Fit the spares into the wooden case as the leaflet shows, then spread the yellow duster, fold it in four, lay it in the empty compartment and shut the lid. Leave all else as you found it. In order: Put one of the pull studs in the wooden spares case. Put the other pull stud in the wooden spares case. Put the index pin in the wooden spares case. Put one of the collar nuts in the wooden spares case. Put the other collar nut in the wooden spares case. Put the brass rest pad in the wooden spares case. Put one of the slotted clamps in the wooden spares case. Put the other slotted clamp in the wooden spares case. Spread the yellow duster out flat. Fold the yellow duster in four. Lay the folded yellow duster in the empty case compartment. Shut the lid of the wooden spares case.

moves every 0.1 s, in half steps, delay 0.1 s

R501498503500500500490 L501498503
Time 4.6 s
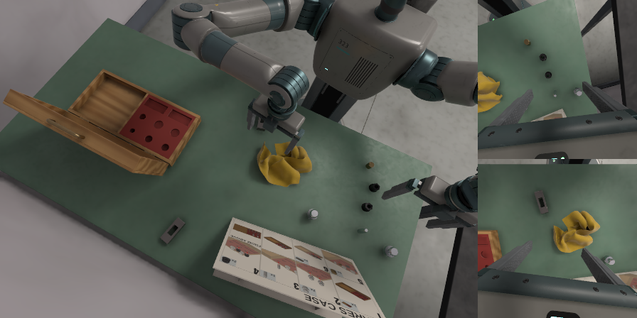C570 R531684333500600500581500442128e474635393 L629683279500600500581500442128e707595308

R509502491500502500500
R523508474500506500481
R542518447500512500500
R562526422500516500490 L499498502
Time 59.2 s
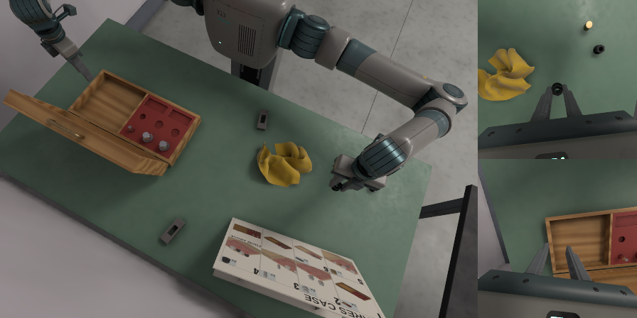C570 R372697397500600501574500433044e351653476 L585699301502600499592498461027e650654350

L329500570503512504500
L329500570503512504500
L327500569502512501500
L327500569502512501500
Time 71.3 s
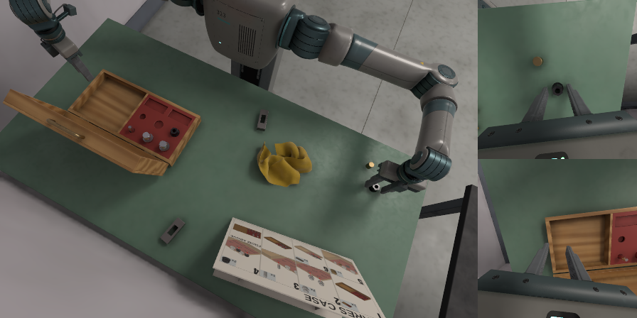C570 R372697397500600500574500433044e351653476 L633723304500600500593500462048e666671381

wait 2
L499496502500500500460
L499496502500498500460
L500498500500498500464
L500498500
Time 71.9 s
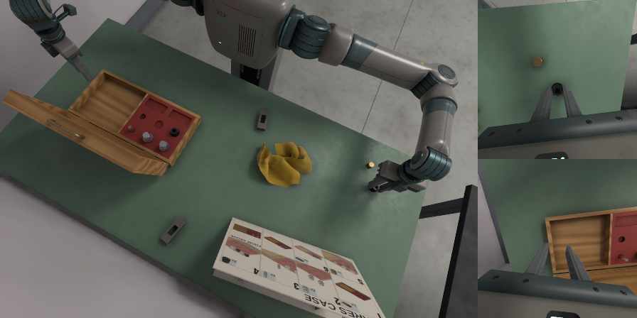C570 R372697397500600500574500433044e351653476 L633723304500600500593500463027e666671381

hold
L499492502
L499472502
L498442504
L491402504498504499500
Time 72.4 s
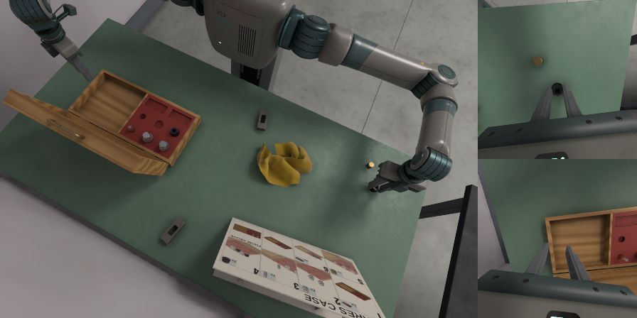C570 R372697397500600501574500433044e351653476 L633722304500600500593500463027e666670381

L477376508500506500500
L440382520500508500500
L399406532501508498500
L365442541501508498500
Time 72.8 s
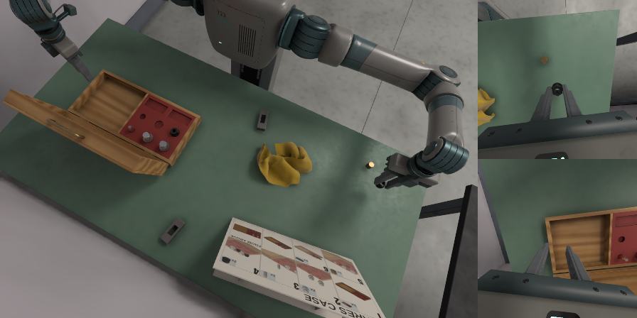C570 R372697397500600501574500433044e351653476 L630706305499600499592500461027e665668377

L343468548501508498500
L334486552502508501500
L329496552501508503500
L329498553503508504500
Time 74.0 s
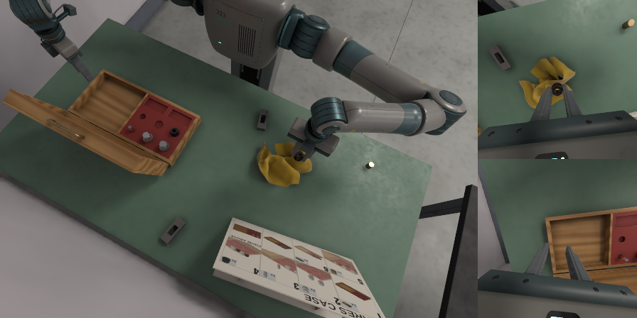C570 R372697397500600501574500433044e351653476 L552699326501600499586499449027e632643334

L327500552501508503500e330438407
L327500552501508503500e320444417
L327500552501508503500e310448430
L327500552501508503500
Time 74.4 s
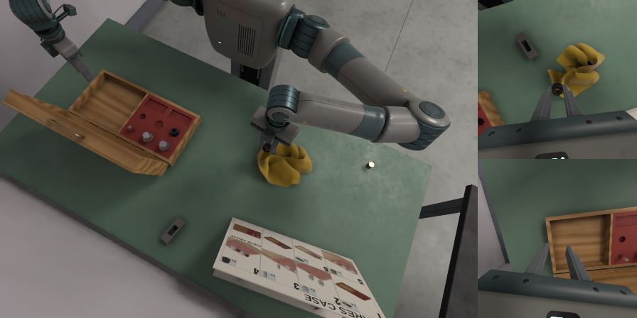C570 R372697397500600501574500433044e351653476 L529699333501600499584499446027e613636323

L327500552501508503500
L327500552501508503500
L327500552501508503500
L327500552501508503500e308480495
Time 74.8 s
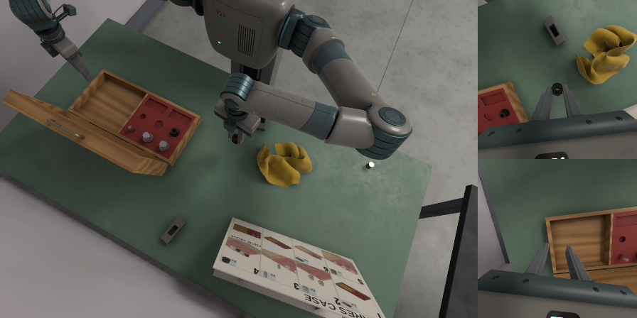C570 R371697397500600501574500433044e351653476 L503699340501600500582499442027e583629315

L328500551501508503500e312484508
L328500551499508502500e315488519
L328500551499508502500e318496530
L328500551499508502500e324500540
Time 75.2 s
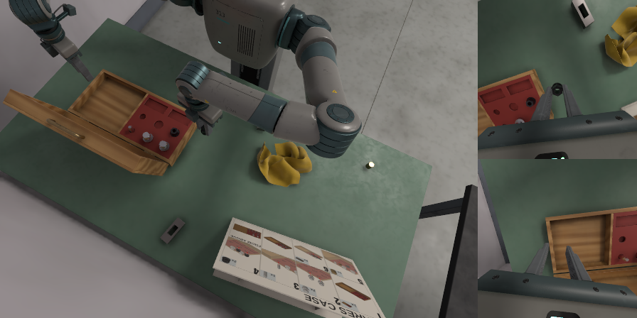C570 R371697398500600500574500433044e351653476 L473699349501600500579499438027e547626316

L329500549500508504500e331506548
L339504546500508504500e345512553
L356512541500508504500
L390530532
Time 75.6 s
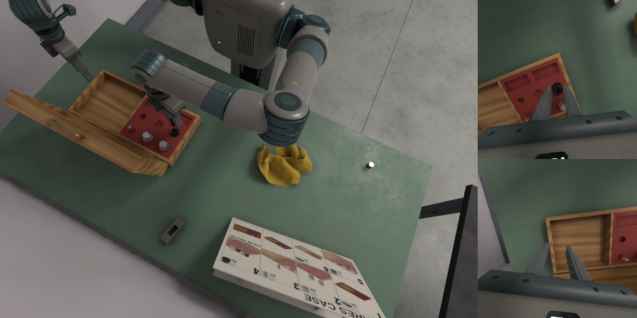C570 R371697398500600500574500433044e351653476 L448699356501600500576499435027e523627323

L425548521
L459558512
L481558506499500502500
L494542503
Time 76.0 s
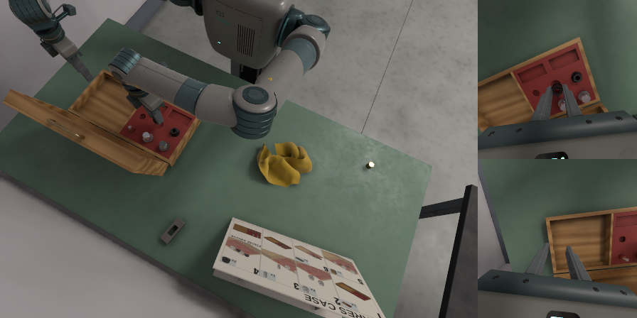C570 R371697398500600500574500433044e351653476 L436706359500600500575500434027e513632326

hold
hold
hold
hold
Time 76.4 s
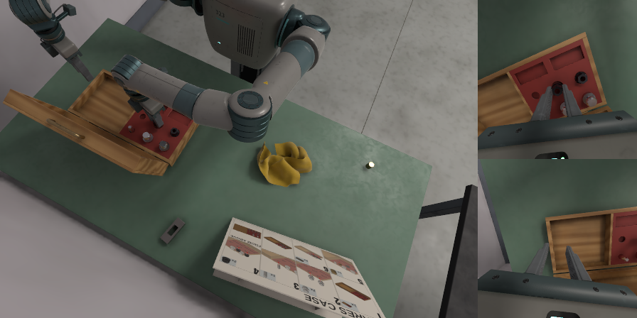C570 R371697398500600500574500433044e351653476 L435710359500600500575500434027e513634326

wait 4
L504498500
L505498498
hold
hold
hold
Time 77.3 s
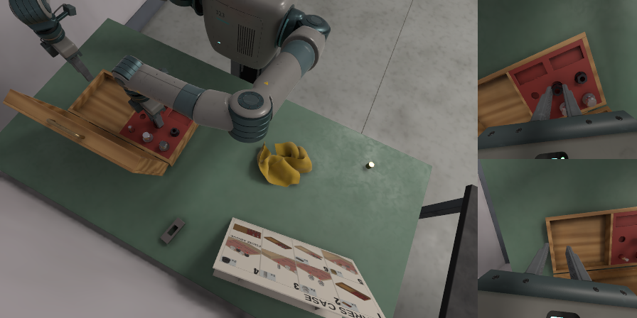C570 R371697398500600500574500433044e351653476 L435711359500600500575500434027e513634326

hold
L502500501
L502504501
L504508502
L504510502
L504510502
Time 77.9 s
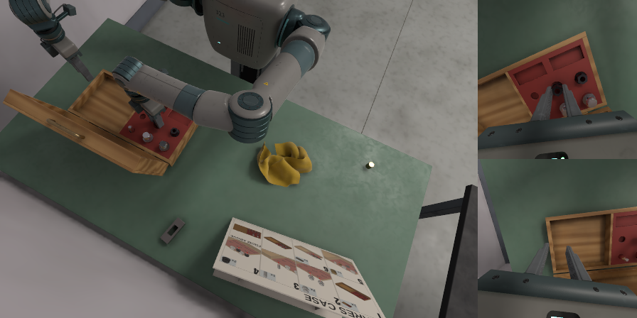C570 R371697398500600500574500433044e351653476 L435712359500600500575500434027e513634326

L502512501
L502512501
L502512501
L504510502
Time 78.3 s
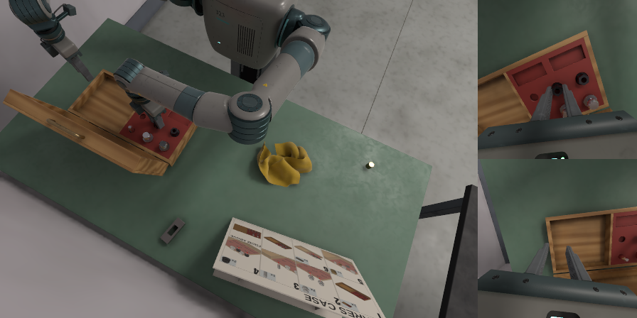C570 R371697398500600500574500433044e351653476 L435713359500600500575500434027e513636325

hold
hold
hold
L504502500500500500515
hold
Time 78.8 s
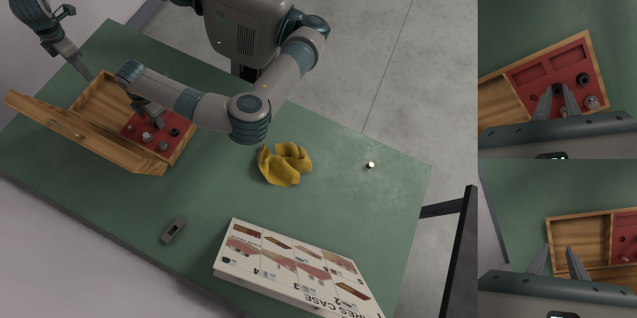C570 R371697398500600500574500433044e351653476 L435715359500600500575500434027e513636325

hold
hold
L504484500
L509462500e507474504
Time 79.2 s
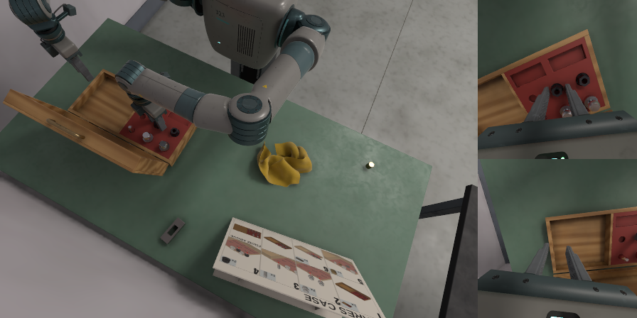C570 R371697398500600500574500433044e351653476 L435715359500600500575500434042e513637325

L534440496
L569430489
L609438483
L641458478
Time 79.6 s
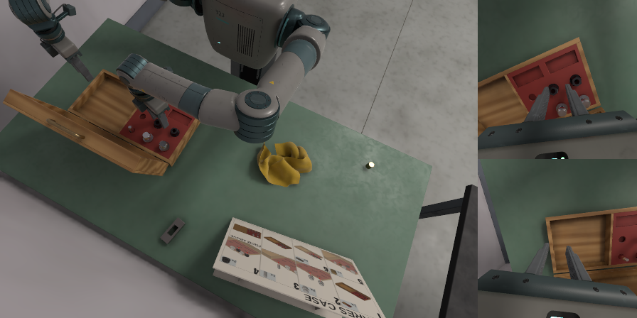C570 R371697398501600500574500433044e351653476 L441707358500600500575500434042e517632324

L660478472501500498503
L669490472e651492456
L673496473e659496462
L675498474e665500471
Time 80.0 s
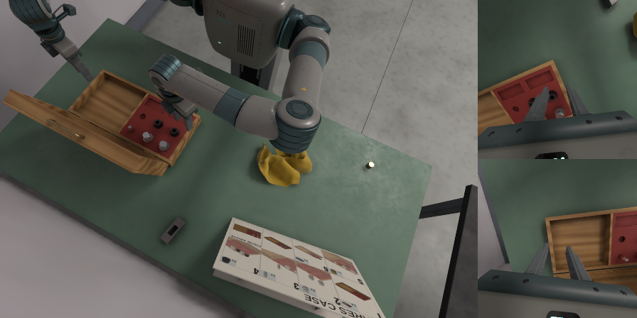C570 R372697397500600500574500433044e351653476 L464703354499600500575500434045e537628317

L675498474e672506479
L675498474e677512488
L675498474e682516500
L676498472501500498503
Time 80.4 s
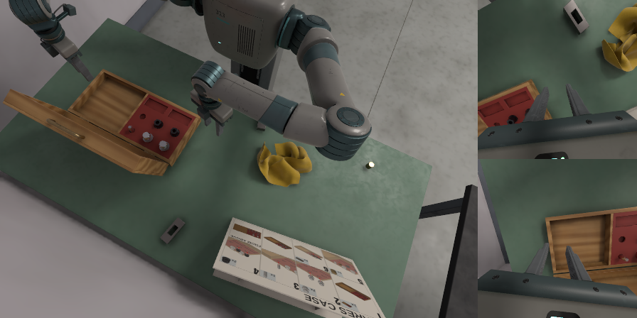C570 R371697398501600500574500433044e351653476 L490703350499600500575500434045e564628313

L676498472
L674498471
L673500473
L675500474
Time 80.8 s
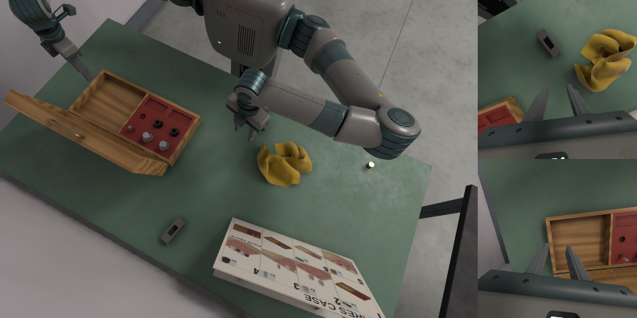C570 R372697398501600500574500433044e351653476 L517703345499600500575501434048e593632316

L675500474e693556585
L675498474e684560601
L673498473499500497503e675564614
L673498473e662570625
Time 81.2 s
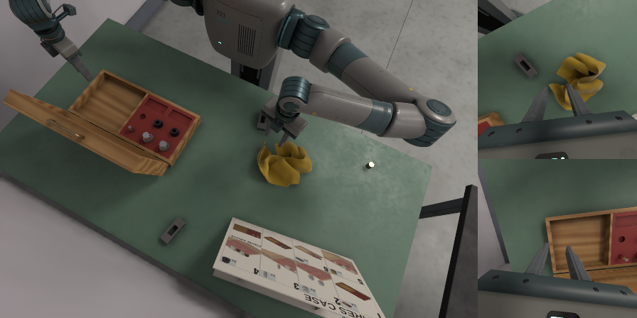C570 R372697398500600500574500433044e351653476 L543703341499600500575501434048e624641328

L673500473
L673500473
L675500474501500498500
L675498474
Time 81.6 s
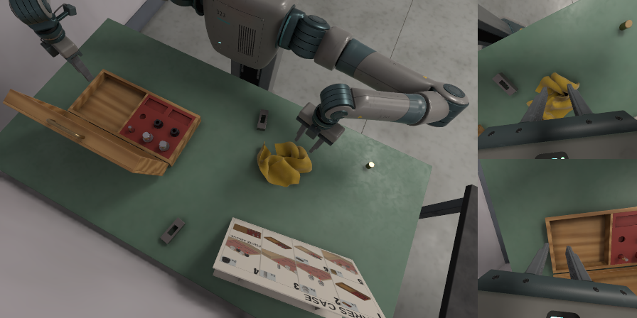C570 R372697398500600500574500433044e351653476 L569703336499600500575501434051e648652349

L675498474
L675498474
L673500473499500497503
L673500473e542528613
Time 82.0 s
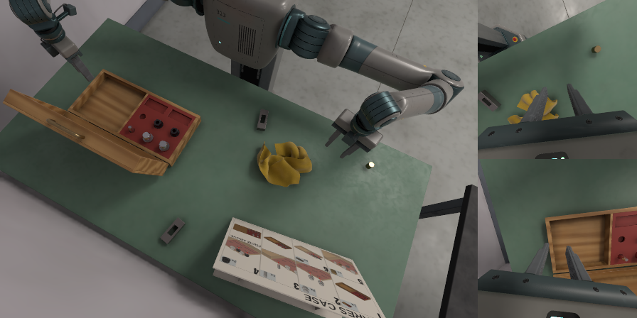C570 R372697397500600500574500433044e351653476 L595702332499600500575501434053e662664370

L671500473e536496610
L663498476e530472600
L643496479e524458583
L613496483e516460559
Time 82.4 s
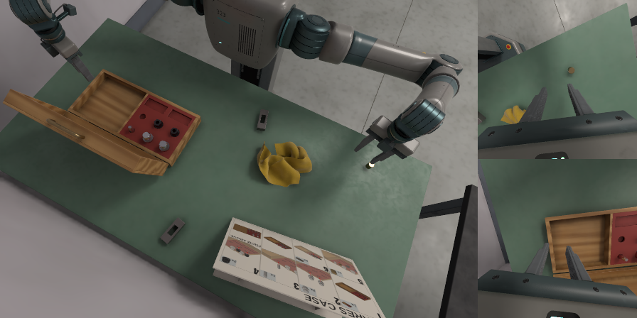C570 R372697397500600500574500433044e351653476 L620703328498600501575502434054e669667388

L579496488e506464540
hold
hold
hold
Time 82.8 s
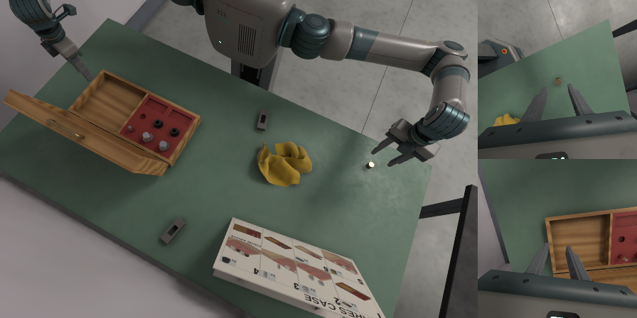C570 R372697397500600501574500433044e351653476 L632702326499600500575501433054e671662396

hold
L502498501
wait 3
L499498502
hold
hold
L496520503500502500495e501490507
